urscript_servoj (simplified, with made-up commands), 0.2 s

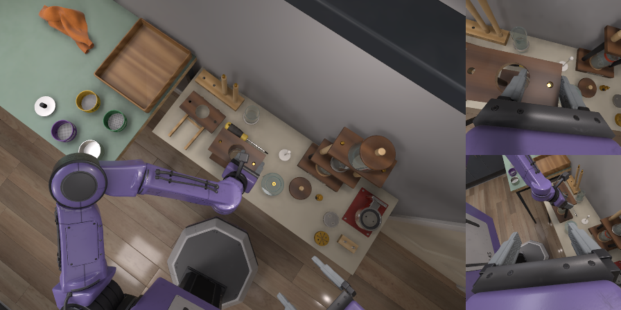R joints 144 84 75 140 113 74 -29, 328 -124 1214, 23 70 -67, 94 -33 -2, 94. L joints 117 28 48 117 32 61 87, 546 80 945, 66 -9 -74, -11 -99 2, 64. Torso joints 766. Base. Camera 428 89 1794, 13 6 -99, 45 -89 0
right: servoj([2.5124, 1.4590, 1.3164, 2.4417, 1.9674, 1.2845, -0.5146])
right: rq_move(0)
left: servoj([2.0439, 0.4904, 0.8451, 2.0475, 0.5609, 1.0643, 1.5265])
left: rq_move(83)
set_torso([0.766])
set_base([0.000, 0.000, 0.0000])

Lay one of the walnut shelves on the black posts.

right: servoj([2.5125, 1.4602, 1.3163, 2.4420, 1.9672, 1.2852, -0.5154])
left: servoj([2.0276, 0.4994, 0.8484, 2.0415, 0.5590, 1.0497, 1.5346])
left: rq_move(108)
set_base([0.000, 0.000, -0.0003])
